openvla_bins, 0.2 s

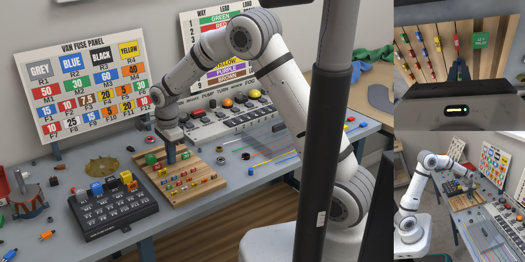R -81 86 1216, 6 87 50, -52 -40 76, 8. Camera 725, -5 -86 -50

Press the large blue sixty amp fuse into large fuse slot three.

121 114 111 128 128 128 0
